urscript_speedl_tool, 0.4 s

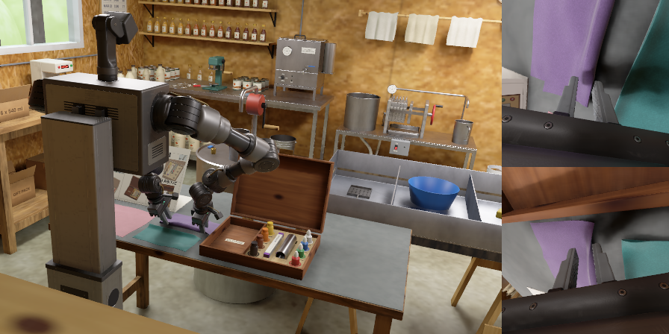R -143 893 1789, 5 90 43, -31 42 -85, 22. L -308 893 1850, 28 89 35, -31 43 -85, 22. Base. Camera 924, 2 32 95, 100 -6 0

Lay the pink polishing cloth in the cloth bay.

speedl(in_tool([-0.002, 0.002, -0.009, 0.00, 0.00, 0.00]), a=5) # right
rq_move(203) # right
speedl(in_tool([0.001, 0.002, -0.006, 0.00, 0.00, 0.00]), a=5) # left
rq_move(203) # left
set_base([0.000, 0.000, 0.000])
